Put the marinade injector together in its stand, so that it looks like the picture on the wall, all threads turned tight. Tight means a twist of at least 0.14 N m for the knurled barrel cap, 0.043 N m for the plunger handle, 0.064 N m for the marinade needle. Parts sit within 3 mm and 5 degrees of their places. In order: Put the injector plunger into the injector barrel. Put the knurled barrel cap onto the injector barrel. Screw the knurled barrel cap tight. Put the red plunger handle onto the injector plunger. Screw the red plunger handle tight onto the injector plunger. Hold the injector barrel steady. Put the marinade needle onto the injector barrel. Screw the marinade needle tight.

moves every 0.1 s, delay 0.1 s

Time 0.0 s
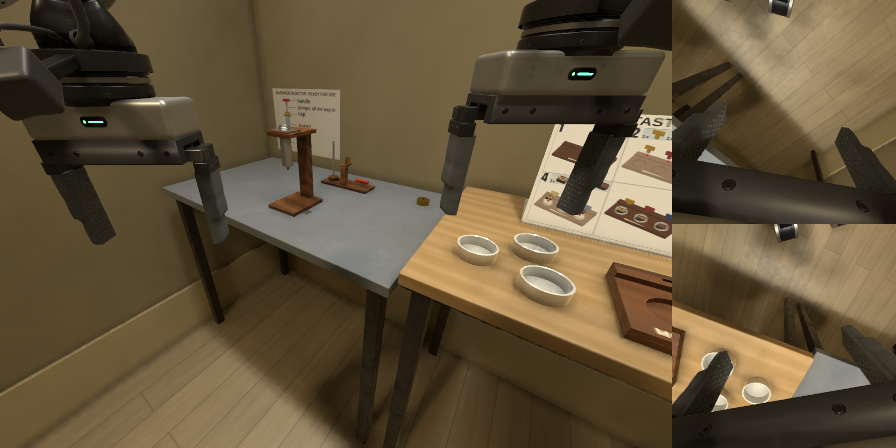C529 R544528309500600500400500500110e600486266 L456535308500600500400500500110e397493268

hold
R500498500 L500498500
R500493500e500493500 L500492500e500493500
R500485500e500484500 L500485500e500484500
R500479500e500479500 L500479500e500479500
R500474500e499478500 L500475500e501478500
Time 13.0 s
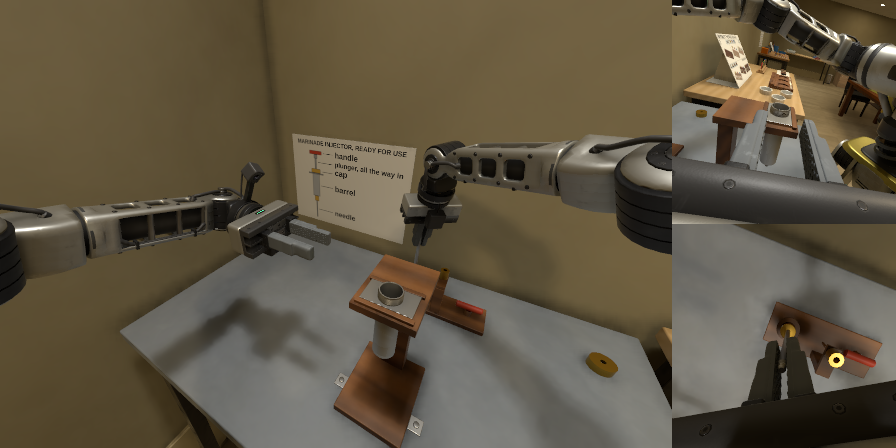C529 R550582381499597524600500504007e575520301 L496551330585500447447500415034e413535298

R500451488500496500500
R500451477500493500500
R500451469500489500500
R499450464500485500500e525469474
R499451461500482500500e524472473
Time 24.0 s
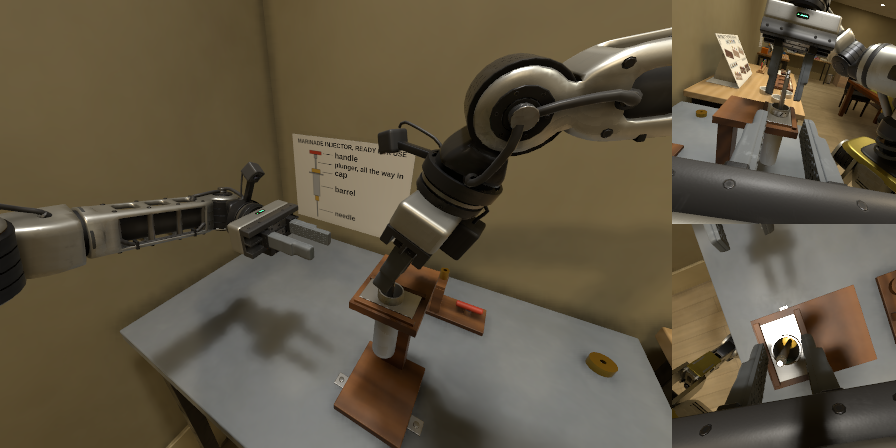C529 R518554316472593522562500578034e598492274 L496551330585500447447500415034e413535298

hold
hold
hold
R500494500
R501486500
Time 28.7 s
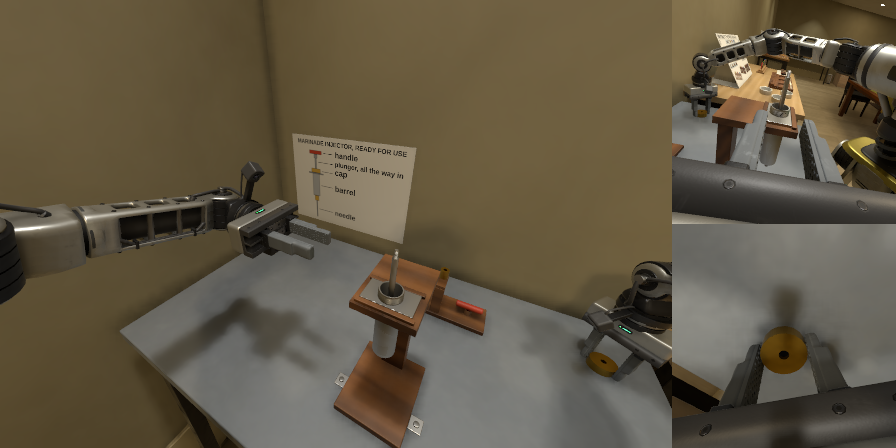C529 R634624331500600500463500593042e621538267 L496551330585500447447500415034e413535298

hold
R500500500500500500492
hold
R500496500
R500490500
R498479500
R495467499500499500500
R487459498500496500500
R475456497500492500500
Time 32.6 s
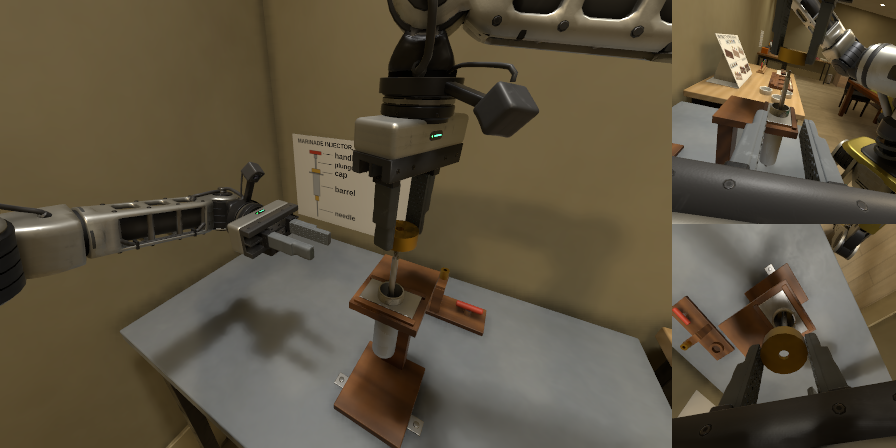C529 R519540315500600500422500438042e585496287 L496551330585500447447500415034e413535298

R500521500
R500526500
R500530500
R500528500e503509504
R501523500e502506502
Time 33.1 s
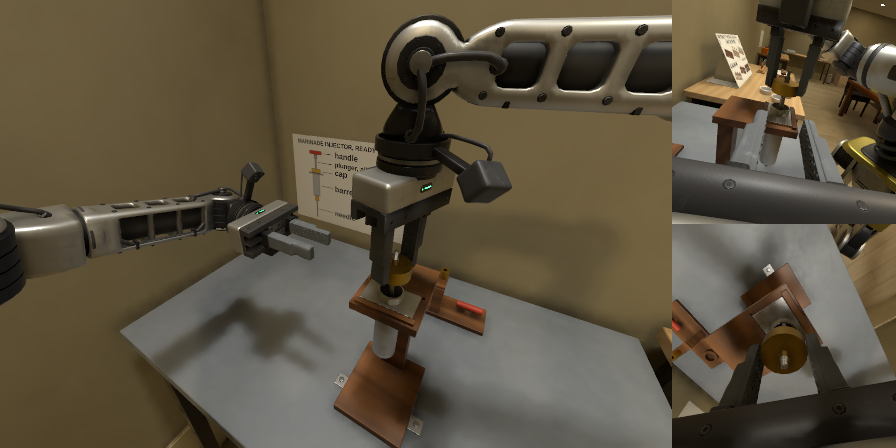C529 R519553315500600500421500438042e586501289 L496551330585500447447500415034e413535298

R500516500
R500510500
R500505500500507500500
R500502500500520500500
R500501500500535500500
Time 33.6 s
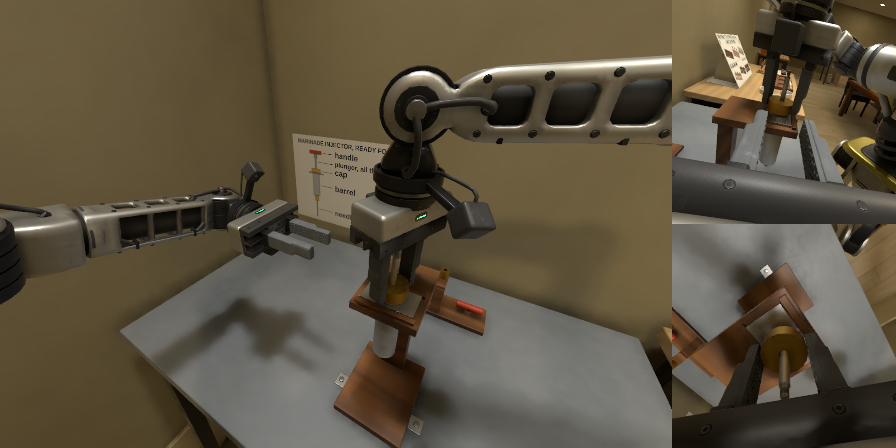C529 R519559315500600500414500449042e587503290 L496551330585500447447500415034e413535298

R500501500500549500500e497488495
R500501500500557500500
R500501500500560500500e496486493
R501501500500560500500
R501501500500560500500e494485492
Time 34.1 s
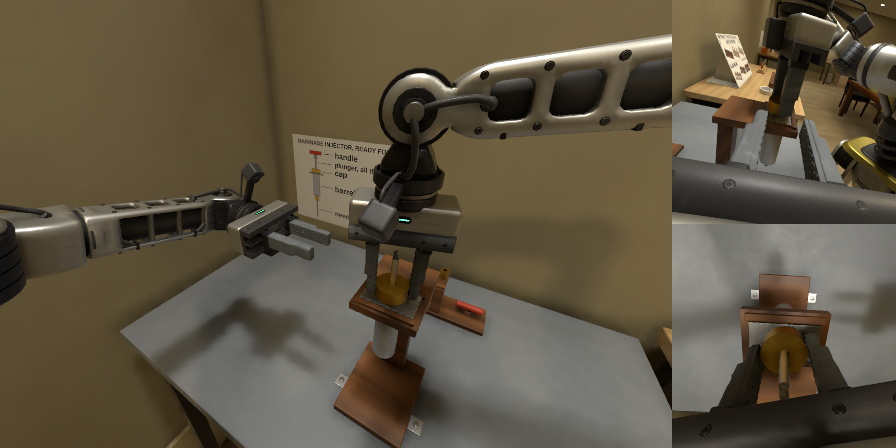C529 R519559315500600500412500547042e585496287 L496552330585500447447500415034e413535298

R501501500500560500500
R501501500500560500500e492484491
R501501500499560500500
R501501500499561500500e490484490
R500501500500561500500
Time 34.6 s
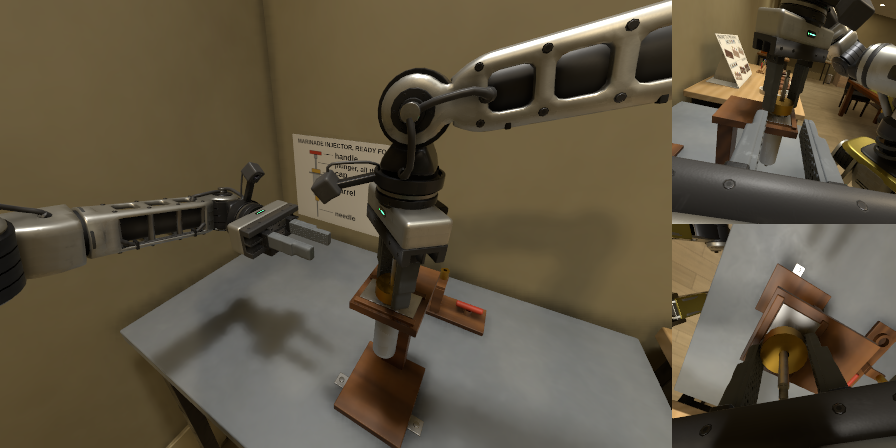C529 R519559315499600500492500600042e582489283 L496551330585500447447500415034e413535298

R500501500500560499500
R500501500499559499500e485483488
R500501500500560500500
R500501500500560500500e493492494
R500501500500560500500e499499500
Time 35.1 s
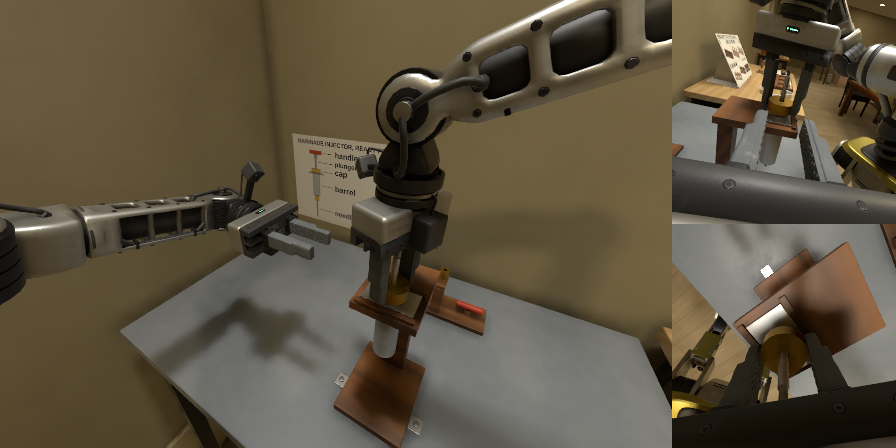C529 R519559315500600500591500541042e575480276 L496551330585500447447500415034e413535298

R500501500499560500500e500501501
R500501500499560500500e500501501
R500501500500560500500e501502502
R500501500500560500500e501502502
R500501500500560500500e498499500
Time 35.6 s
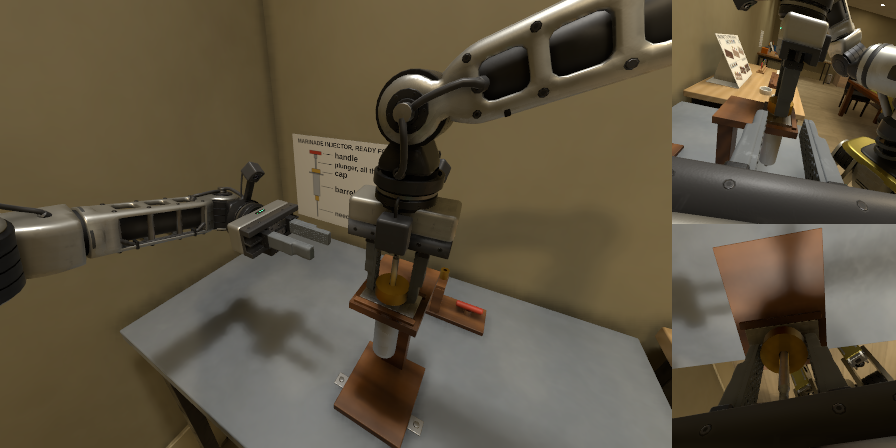C529 R519560315500600500577500436042e575480277 L496551330585500447447500415034e413535298

R500501500500560500500e496497498
R500501500499554500500e497498499
R500501500499543500500e498499500
R500501500500528500510
R500501500500513500509
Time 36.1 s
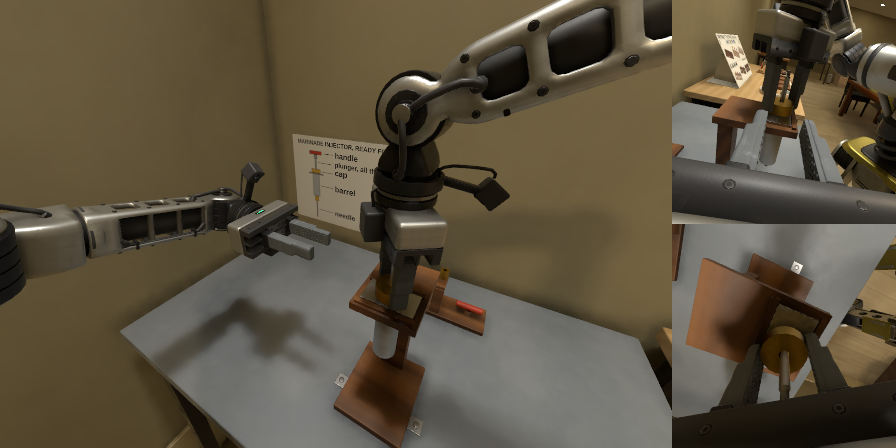C529 R519560315500600500501500400044e574479275 L496552330585500447447500415034e413535298

hold
hold
R500500500500493500500
R500500500500480500500
R500500500500465500500
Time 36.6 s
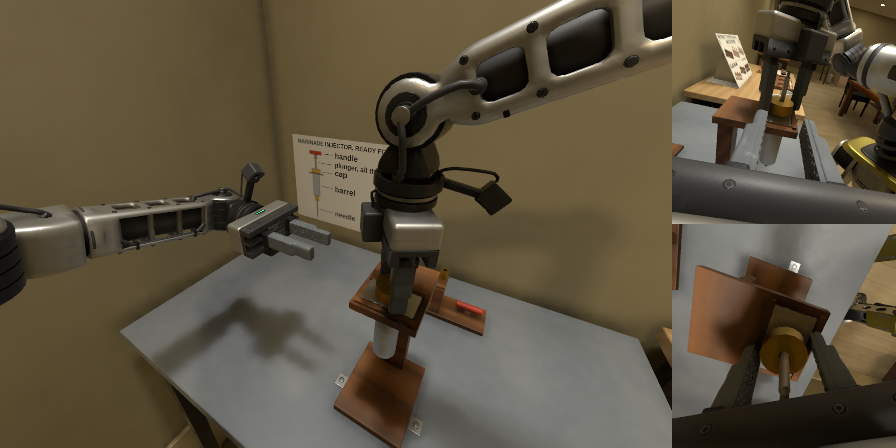C529 R519560315500600500511500401051e575480276 L496552330585500447447500415034e413535298

R500500500500451500500
R500500500500443500500
R500500500500441500500
R500500501500441500500
R500500500500442500500
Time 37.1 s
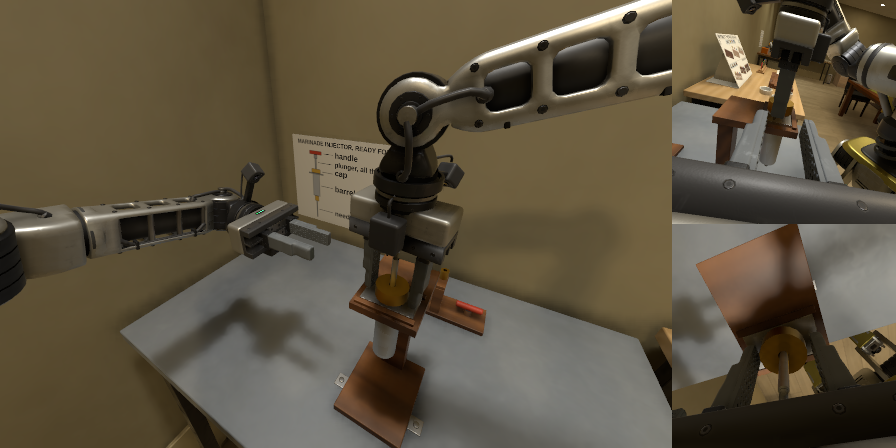C529 R519560315500600500585500447051e580487281 L496552330585500447447500415034e413535298

R500500500500441500500e507514508
R500500500500441500500
R500500500500441500500
R500500500500441500500
R500500500500441500500e505512506
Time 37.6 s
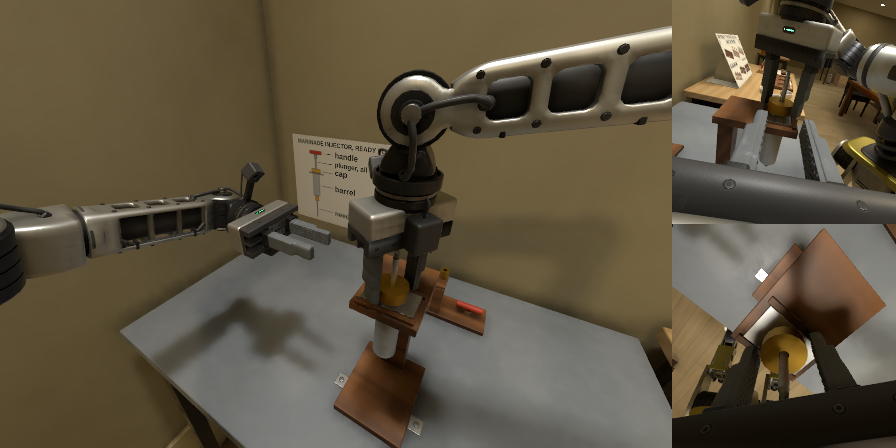C529 R519560315500600500580500560051e585497287 L496551330585500447447500415034e413535298

R500500500500441501500
R500500500500441501500
R500500500500441500500
R500500500500441500500e501510505
R500500500500441500500
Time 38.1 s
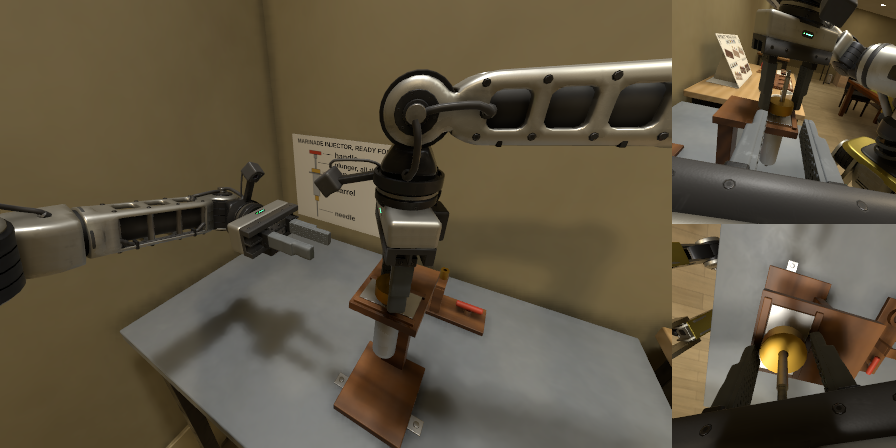C529 R519560315500600500483500598051e587504291 L496551330585500447447500415034e413535298

R500500500500441500500
R500500500500441500500
R500500500500441500500e501509504
R500500500500441500500
R500500499500441500500
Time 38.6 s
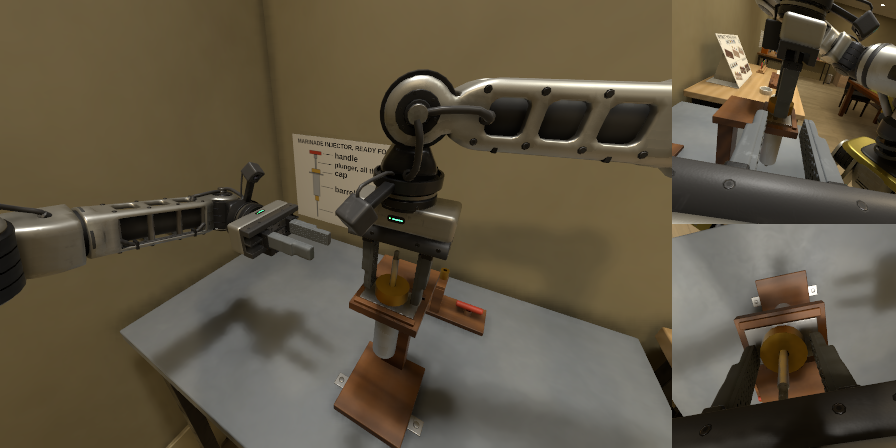C529 R519560315500600500404500529051e588510293 L496552330585500447447500415034e413535298

R500500500500441500500e500509503
R500500500500441500500
R499500500500441500500
R500500500500447500500
R500500500500457500500e500505502
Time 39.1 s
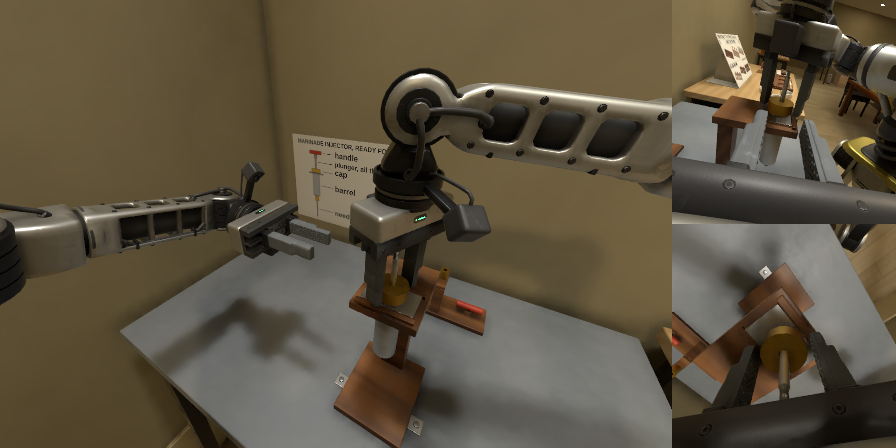C529 R519560315500600500422500437051e588514295 L496551330585500447447500415034e413535298

R500500500500472500484
R500500500500488500500
R500500500500497500500
hold
hold
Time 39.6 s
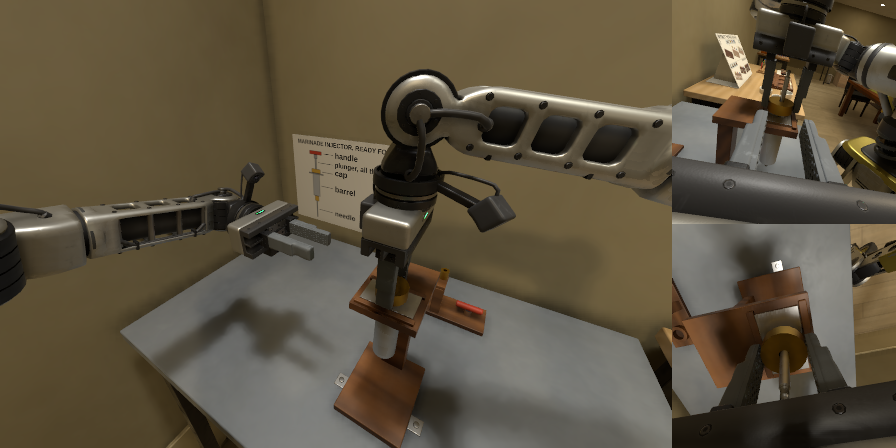C529 R519560315500600500448500414042e588516296 L496552330585500447447500415034e413535298

R500500500500500500492
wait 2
R500500500500514500500
R500500500500529500500
R500501500500542500500
R500501501500552500500e501490496
R500501501500557500500
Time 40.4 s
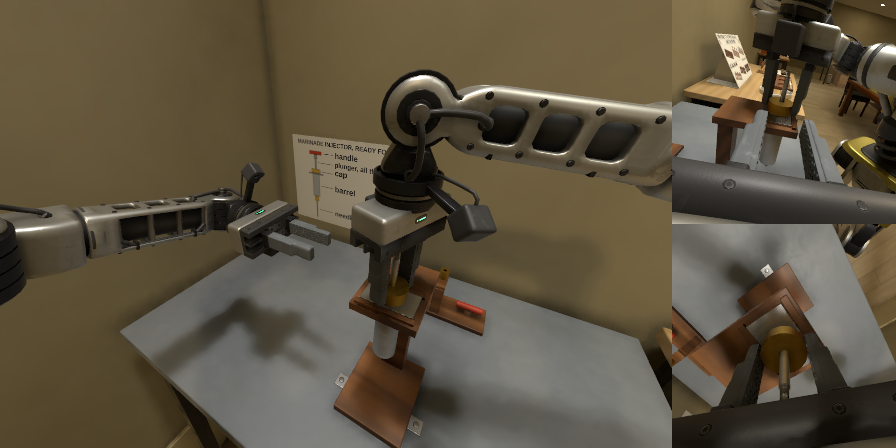C529 R519560315500600500410500457042e588514295 L496552330585500447447500415034e413535298

R501501501500559500500
R501501501500559500500e500490496
R501501501500559500500
R501501501500558500500
R501501501500558500500e499488495
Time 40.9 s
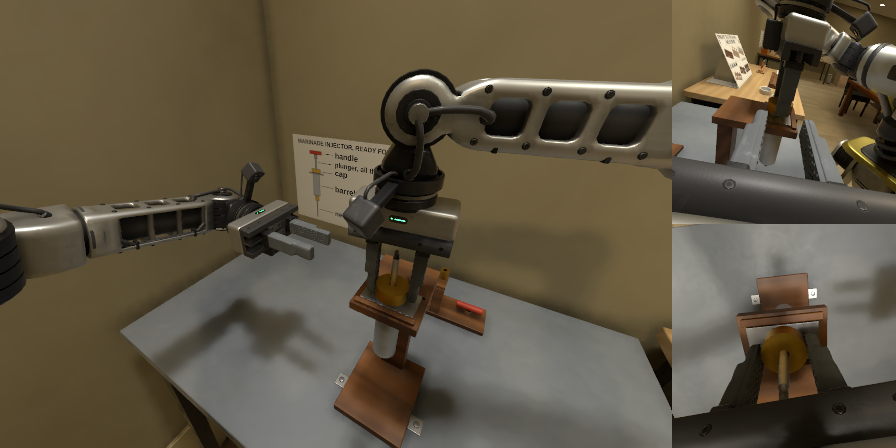C529 R519560315500600500420500560042e588509293 L496551330585500447447500415034e413535298

R501501501500559500500
R501501500500559499500
R501501500500558499500e498487494
R501501500500558500500
R501500500500558500500
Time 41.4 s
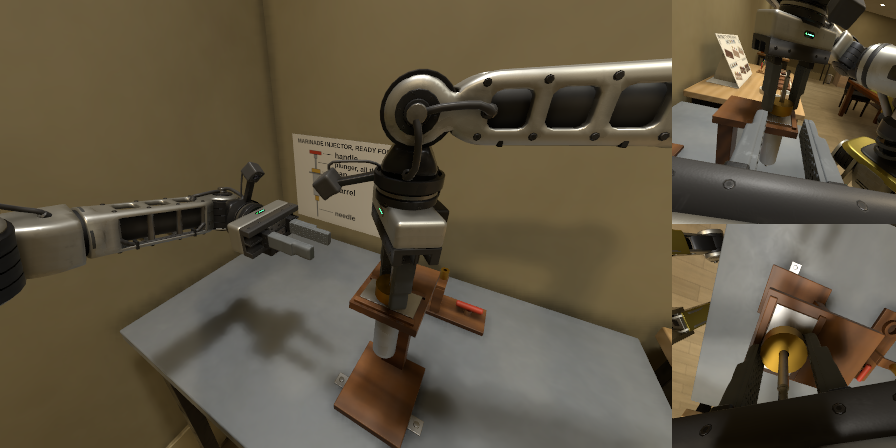C529 R519560315499600500505500600042e587503290 L496551330585500447447500415034e413535298

R501500500500558499500e496486494
R501501500500559499500
R501501500500559500500
R501501500500558500500e495485492
R501501500499558500500
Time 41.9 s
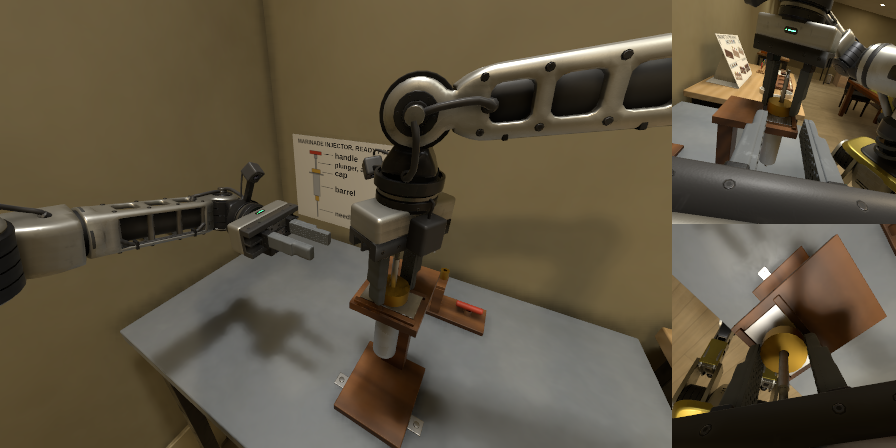C529 R519560315500600500595500532042e585495286 L496551330585500447447500415034e413535298

R501501499499559500500
R500501499500559500500e491484490
R500501500500558500500
R500501500499558500500
R500500500499558500500
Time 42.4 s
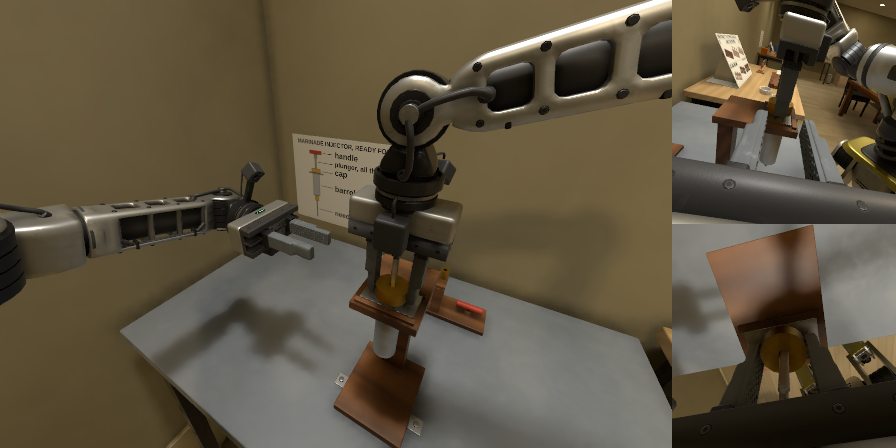C529 R519560315500600500572500431042e580486281 L496551330585500447447500415034e413535298

R500500500500557500500e487483488
R500500500500548500500
R500500500500535500510
R500500500500519499509
hold
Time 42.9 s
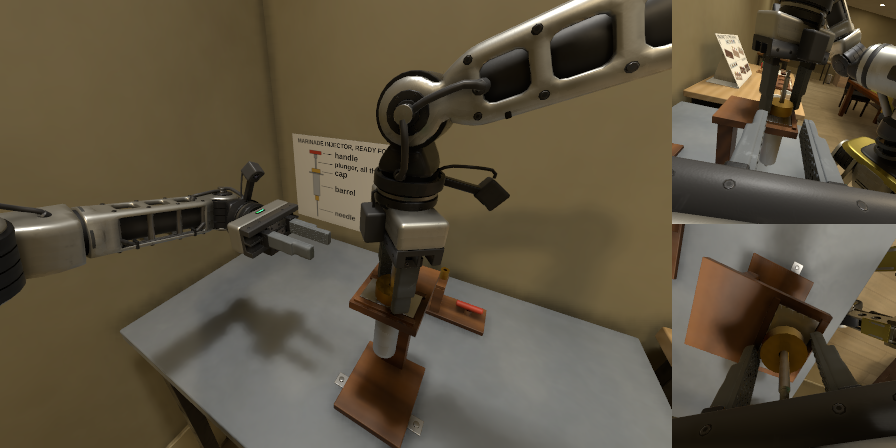C529 R519560315500600500506500400051e575480277 L496551330585500447447500415034e413535298

R500500500500501500500
R500500500500498500500
R500500500500486500500
R500500500500472500500
R500500500500458500500
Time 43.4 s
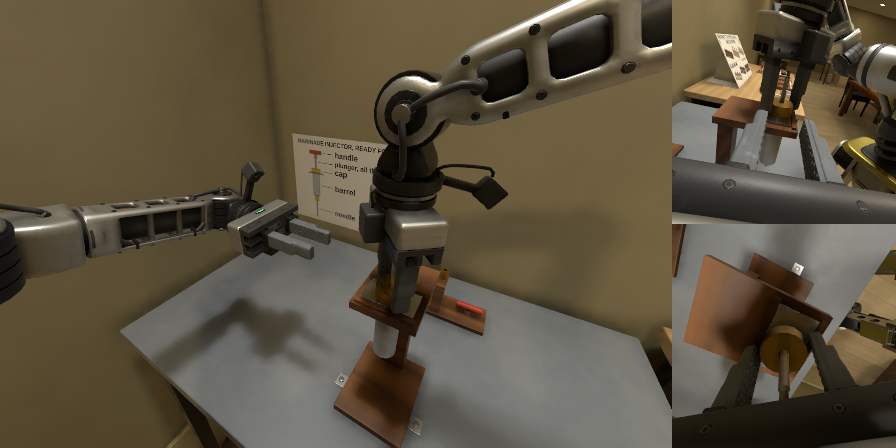C529 R519560315500600500525500403051e577482278 L496551330585500447447500415034e413535298

R501500500500447500500
R500501500500442500500e511515511
R500501500500441500500
R500500500500441500500
R500500500500441500500
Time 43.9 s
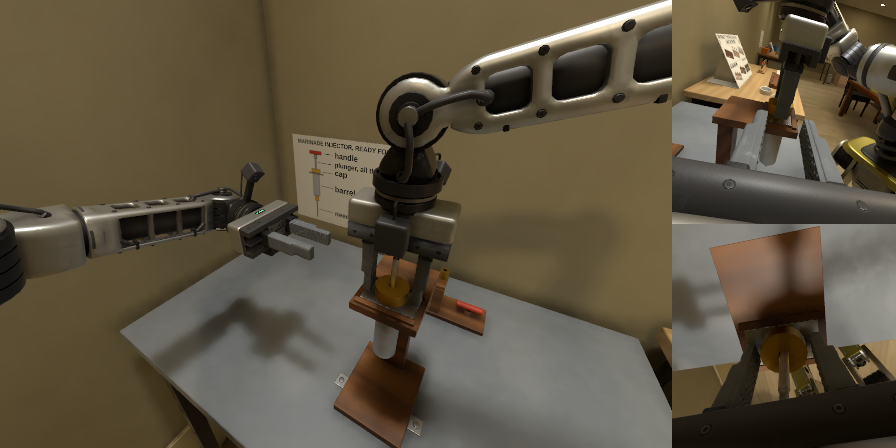C529 R519560315500600500593500463051e582489283 L496551330585500447447500415034e413535298

R500500500500441500500e507514508
R500500500500441500500
R500500500500441500500
R500500500500441500500e505514507
R500500500500441500500
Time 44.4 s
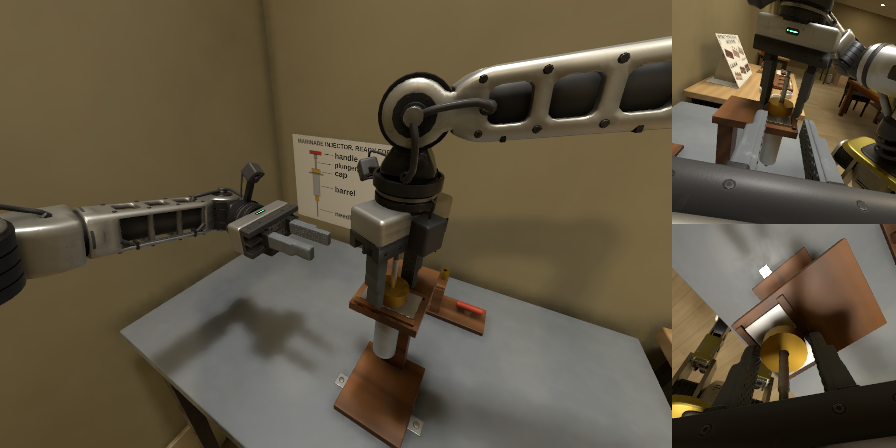C529 R519560315500600500575500566051e585497287 L496552330585500447447500415034e413535298

R500500500500441500500
R500500500500441500500e503512505
R500500500500441500500
R500500500500441500500
R500501500500441500500e501511505
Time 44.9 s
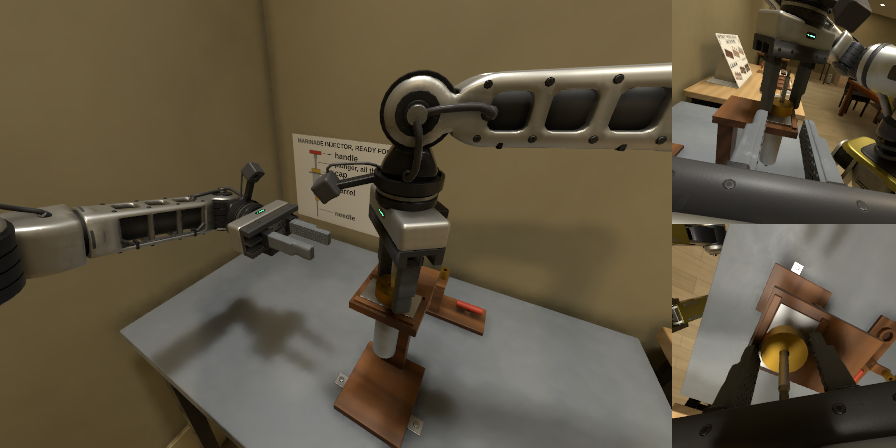C529 R519560315500600500465500594051e588506291 L496551330585500447447500415034e413535298

R500500501500441500500
R500500500500441500500
R500500500500441500500e501510504
R500500500500441500500
R500500500500441500500
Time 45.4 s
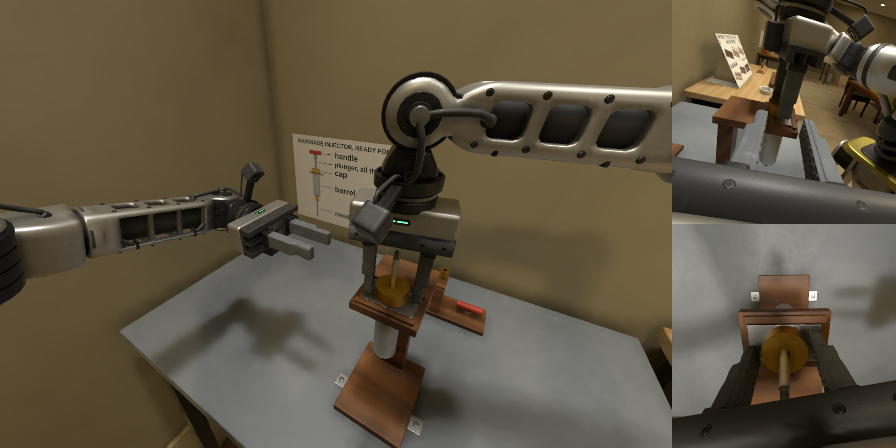C529 R519560315500600500403500522051e588510293 L496551330585500447447500415034e413535298

R500501500500441500500e500509503
R500500500500441500500
R500499500500443500500
R500500500500452500500
R500501500500464500485
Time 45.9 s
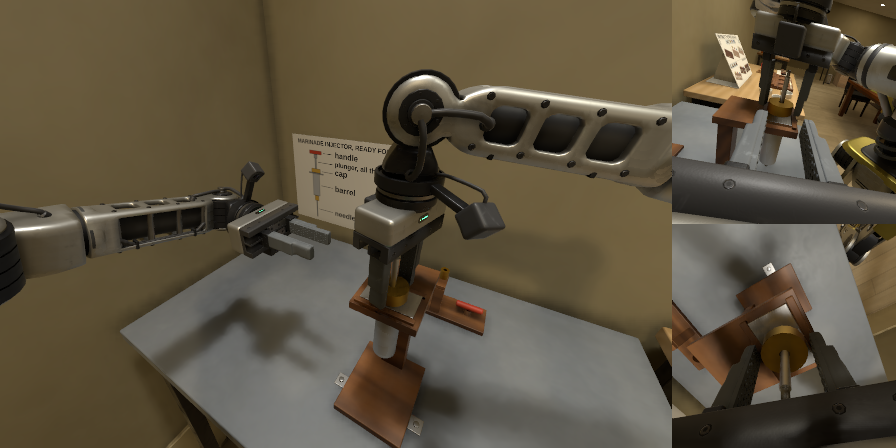C529 R519560315499600500433499425051e588516295 L496551330585500447447500415034e413535298

R500501500500480500500e500500500
R500500500501493499500
hold
R500500500500500500492
hold
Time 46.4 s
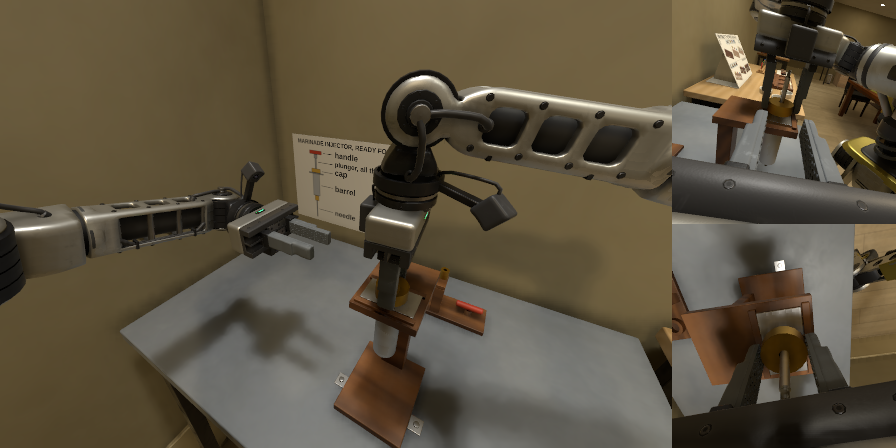C529 R519560315500600500455500411042e588516295 L496551330585500447447500415034e413535298

hold
R500500500500514500500
R500501500500529500500
R501501500500543500500
R501501500500553499500
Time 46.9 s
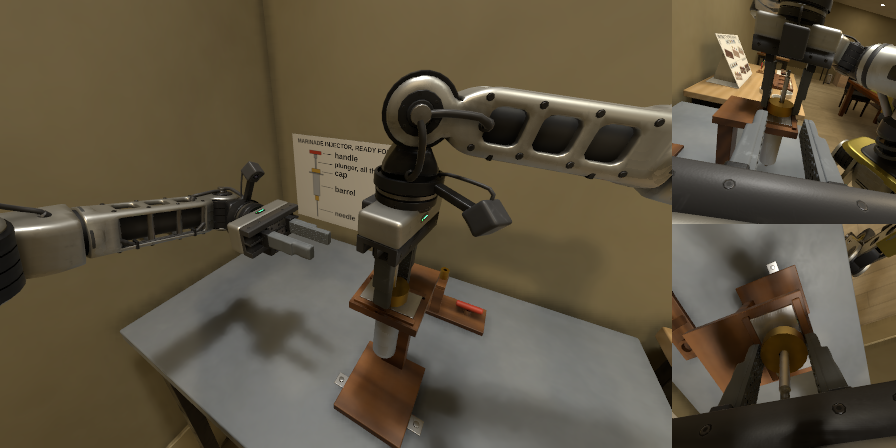C529 R519560315499600500431499427042e588516295 L496551330585500447447500415034e413535298

R501501500500558499500e500488496
R501501501500559500500
R501501501500559499500
R501501500500559499500
R501500500500559500500e500488495
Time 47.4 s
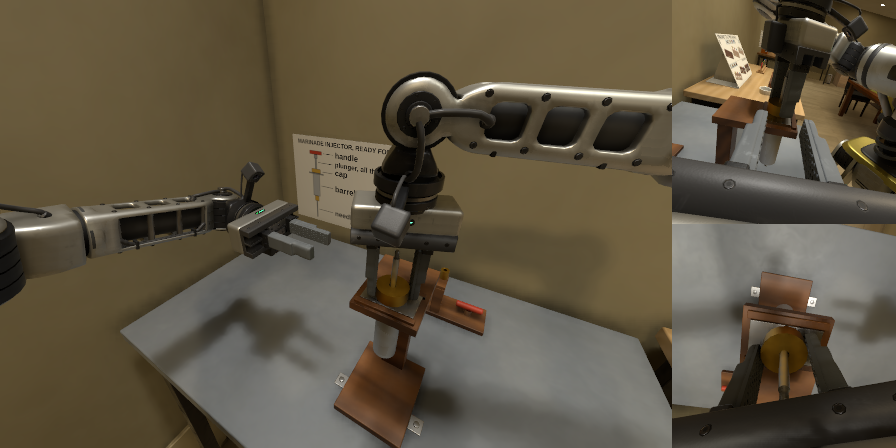C529 R519560315500600500407500536042e588511293 L496551330585500447447500415034e413535298

R501500500500560500500
R501501500500560499500
R501501500500559499500e498487495
R501501500500559500500
R501501500499559500500
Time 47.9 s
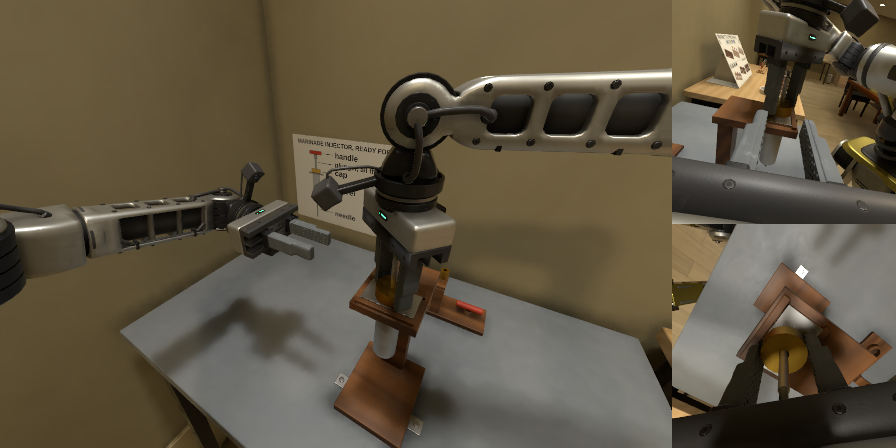C529 R519560315500600500479500598042e588505291 L496551330585500447447500415034e413535298

R501501500499559500500e497487494
R501501500499559499500
R501500499500559499500
R501500499500559500500
R501500499500559500500e495485492
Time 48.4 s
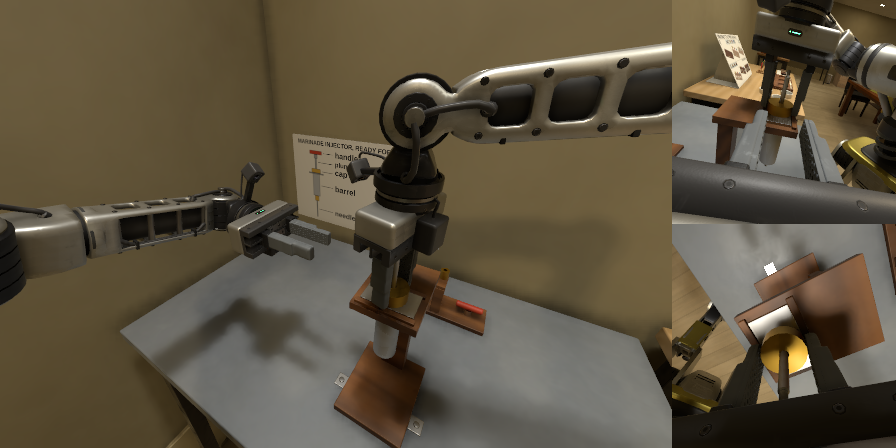C529 R519560315500600500578500563042e586499288 L496551329585500447447500415034e413535298

R501500499499559500500
R501500499499559500500
R501500499499559500500e491483491
R501500499500559500500
R500500500500559499500
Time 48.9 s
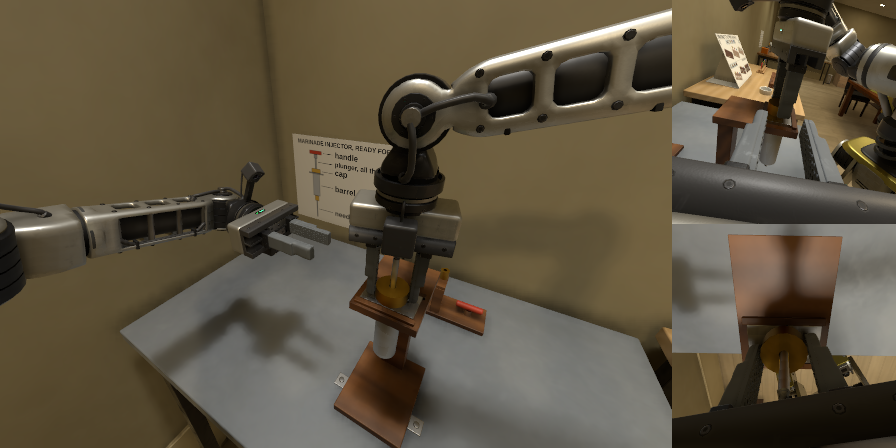C529 R519561315499600500591501459042e583491284 L496551330585500447447500415034e413535298

R500500500499559500500
R500500500500558500500
R501500500500548499500
R501500500500536499510e489488491
R500500500500520500509
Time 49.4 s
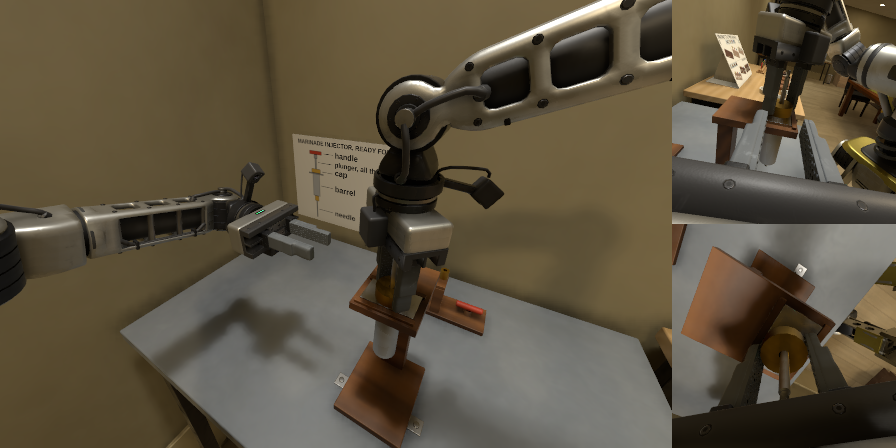C529 R519561315500600500517500401042e578483279 L496552330585500447447500415034e413535298

R500500500
hold
R500500500500498500500
R500500500500487500500
R500500500500472500500
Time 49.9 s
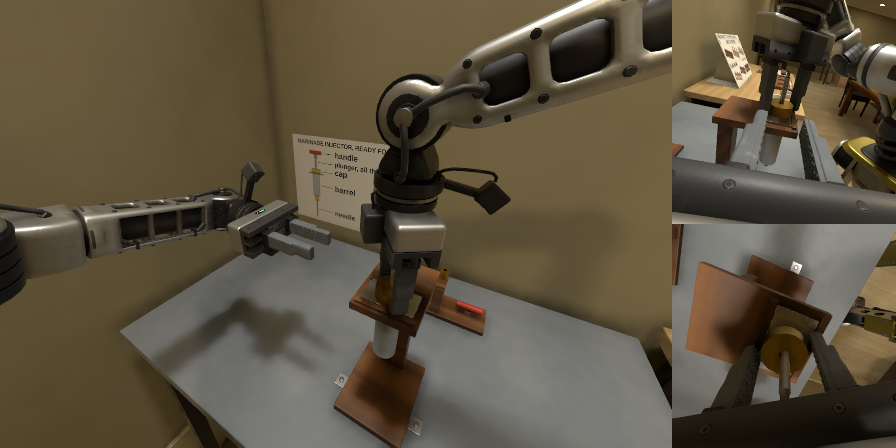C529 R519560315500600500508500400051e576481277 L496551330585500447447500415034e413535298

R500500500500457500500
R500500500500447500500
R500500500500442500500
R500500500500441500500e508515510
R500500500500441500500
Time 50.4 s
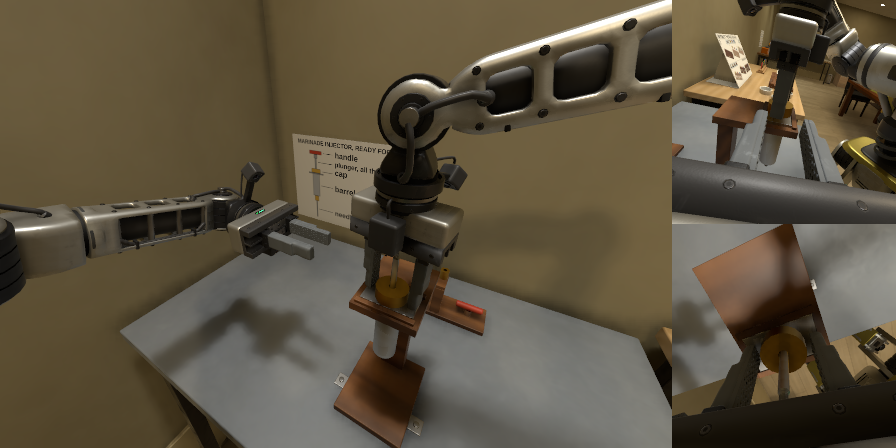C529 R519560315500600500588500453051e582490283 L496551330585500447447500415034e413535298

R500500500500441500500
R500501500500441500500
R500501500500441500500e505513507
R500500500500441500500
R500499500500441500500
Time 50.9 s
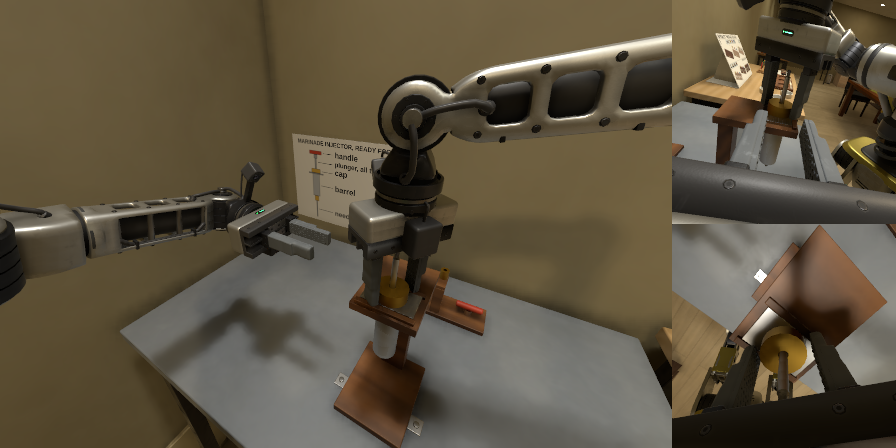C529 R519560315500600500582500557051e585498288 L496551330585500447447500415034e413535298

R500500500500441501500
R500501500500441501500e504511505
R500501500500441500500
R500500500500441500500
R500500500500441500500
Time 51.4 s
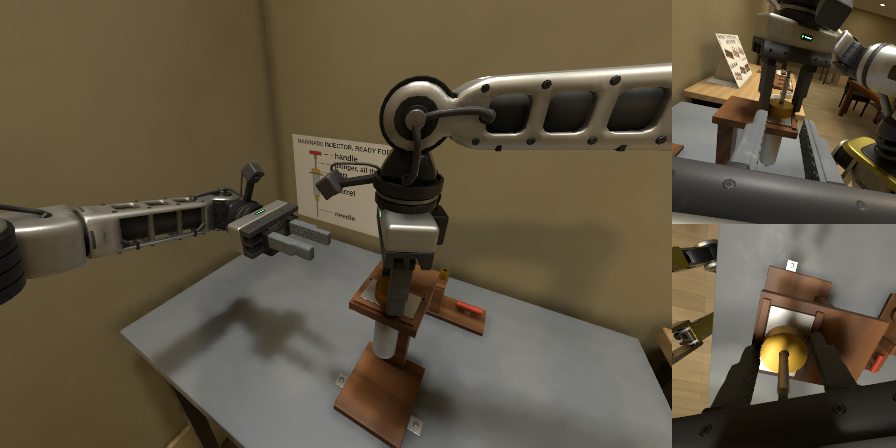C529 R519561315500600500486500599051e587505291 L496552330585500447447500415034e413535298

R500500500500441500500e501510504
R500500500500441500500
R500500500500441500500
R500500500500441500500e501510504
R500500500500441500500
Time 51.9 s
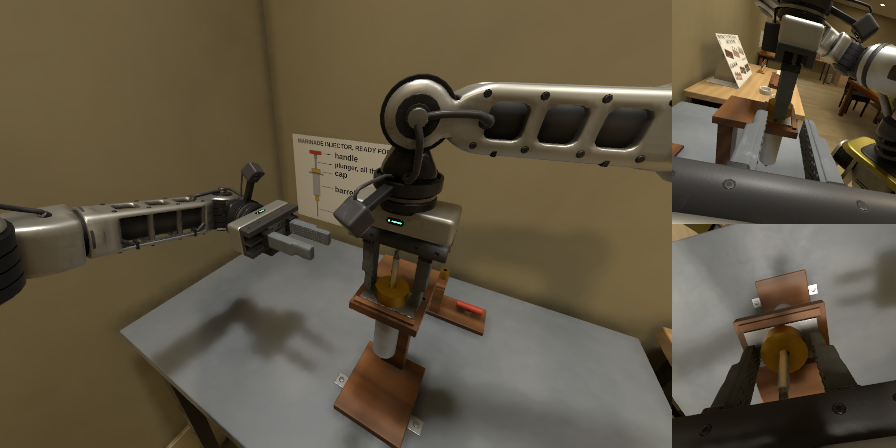C529 R519561315500600500405500533051e588511293 L496551329585500447447500415034e413535298

R500500500500441500500
R500500500500441500500e501509503
R500500500500441500500
R500500500500443500500
R500501500500452500500
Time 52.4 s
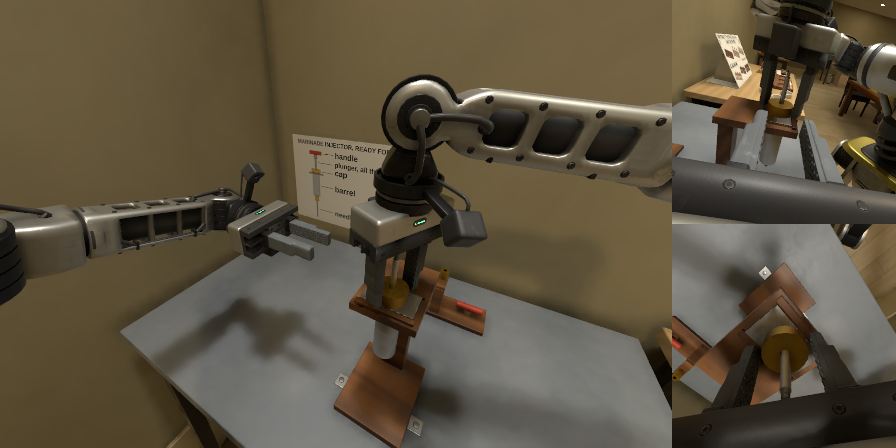C529 R519561315500600500427500431051e588516295 L496552330585500447447500415034e413535298

R500500500500464500484e500504501
R500500500500480500500
hold
R500500500500499500500
R500500500500502500492
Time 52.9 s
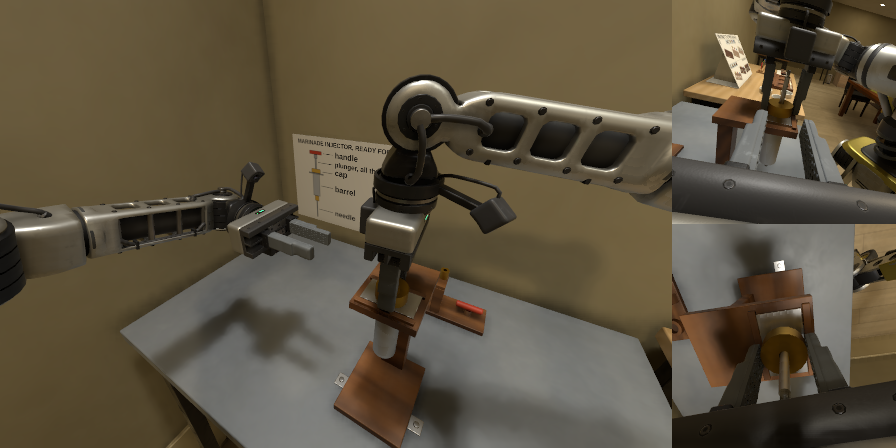C529 R519561315500600500455500411042e588518296 L496551330585500447447500415034e413535298

R500500500500513500500
R500500500500528500500
R500500500500543500500e501492497
R500500500500553500500
R500500500500557500500
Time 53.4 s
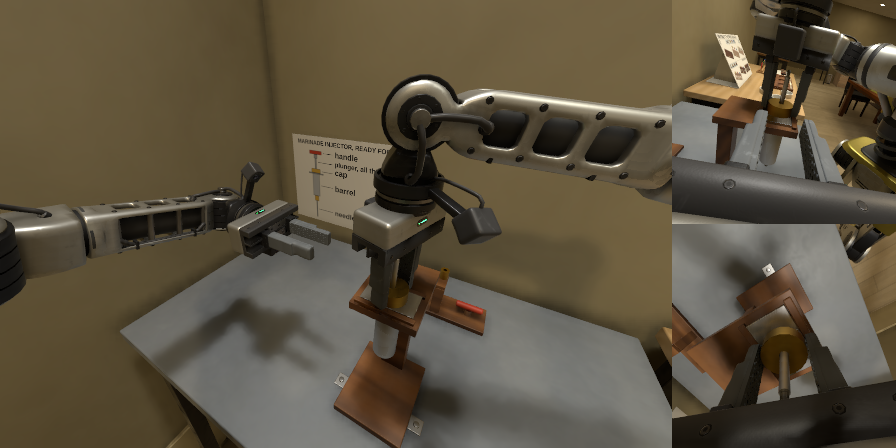C529 R519561315500600500413500451042e588515295 L496551330585500447447500415034e413535298

R501500501500558500500e500489496
R501500501500559500500
R501500501500559500500
R501500501500559500500
R501500500500559500500e499487495
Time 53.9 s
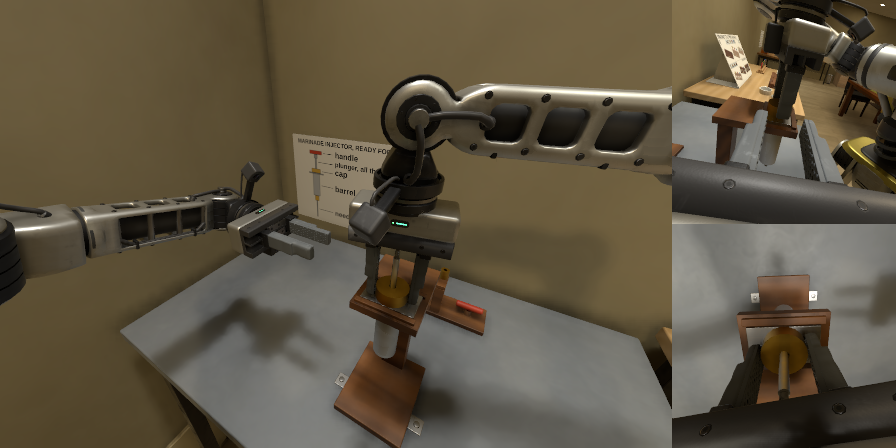C529 R519561315500600500416500555042e588510293 L496551330585500447447500415034e413535298

R501500500500559500500
R501500500500559500500
R501500500500559500500
R501500500500559500500e498486494
R500500500500559500500
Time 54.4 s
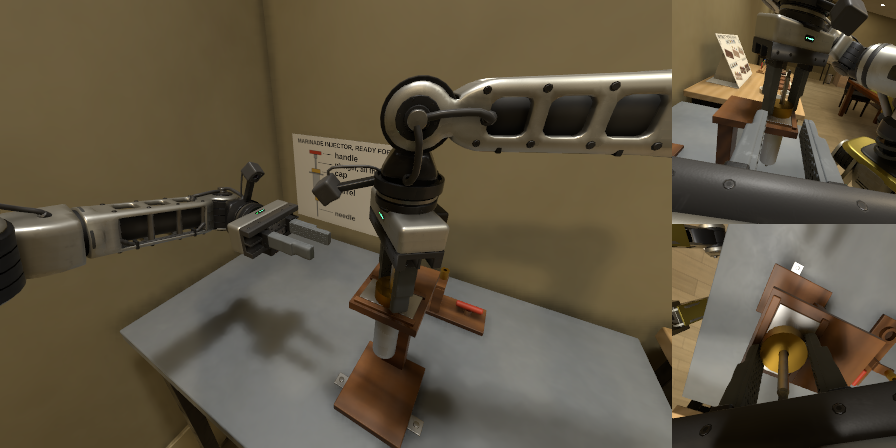C529 R519561315500600500509500600043e587504290 L496551330585500447447500415034e413535298

R500500500500558500500
R500500500500548500500
R500500501500537500500e497490495
R500500501500521500500
R501499501500508500500
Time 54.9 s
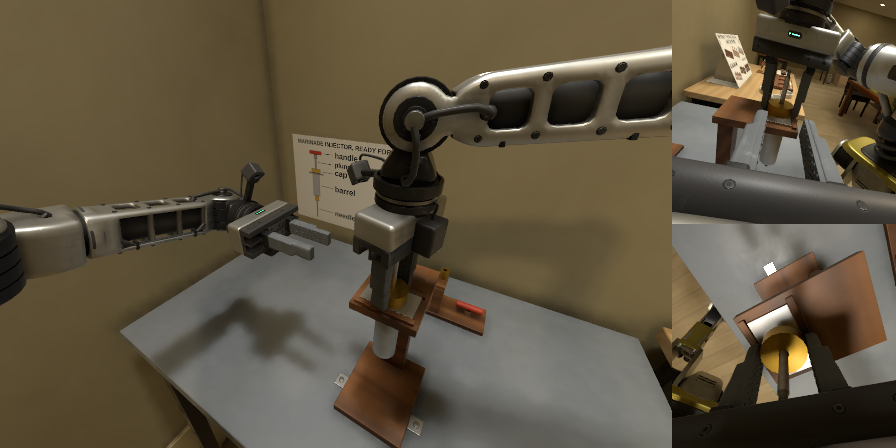C529 R519561315500600500574500567042e586499288 L496551330585500447447500415034e413535298

hold
hold
R501499500500501500514
hold
hold
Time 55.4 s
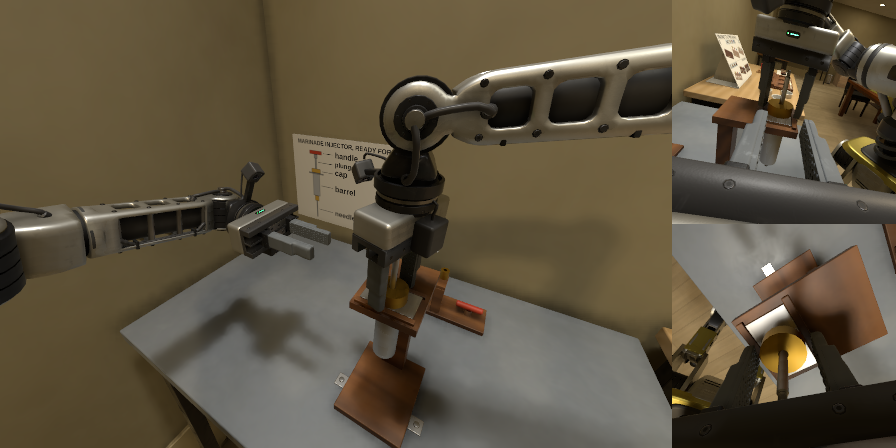C529 R519561315500600500576500565056e586498288 L496551330585500447447500415034e413535298

hold
R500497500
R500491500
R500480500
R501466499
R511462492500499500497
